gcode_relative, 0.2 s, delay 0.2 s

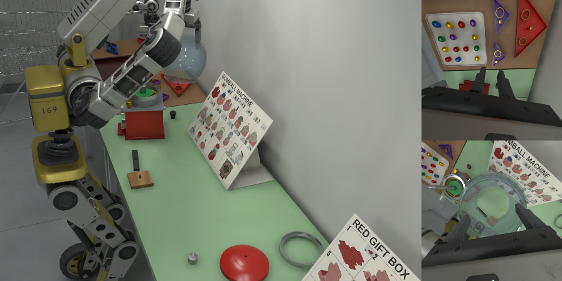R 391 -43 464, 12 15 -98, 76 -65 0, 100. L 421 446 242, 0 0 -100, 97 -26 0, 26. Base. Camera -103 -1436 1024, 34 77 -54, 93 -38 5

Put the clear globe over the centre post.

T1 G91 G1 X-18.2 Y44.4 Z12.4 A0.6 B-0.4 C5.3 S110.0
